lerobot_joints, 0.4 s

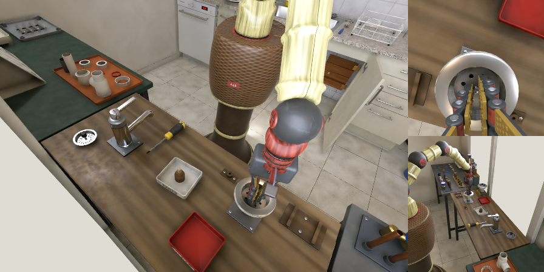R joints -19 50 20 64 0 45 -168, 724 235 111, 1 0 -100, 11 -99 0, 7. Torso joints 387. Base. Camera 1030 178 621, -64 -23 -73, -40 91 6
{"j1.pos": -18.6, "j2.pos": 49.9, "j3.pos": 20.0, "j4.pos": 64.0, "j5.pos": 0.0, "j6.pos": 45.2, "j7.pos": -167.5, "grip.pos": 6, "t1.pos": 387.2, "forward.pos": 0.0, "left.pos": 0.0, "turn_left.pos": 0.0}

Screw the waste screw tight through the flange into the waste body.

{"j1.pos": -18.5, "j2.pos": 50.3, "j3.pos": 19.9, "j4.pos": 63.4, "j5.pos": 0.4, "j6.pos": 45.7, "j7.pos": -126.7, "grip.pos": 0, "t1.pos": 387.2, "forward.pos": -0.1, "left.pos": -0.2, "turn_left.pos": 0.0}
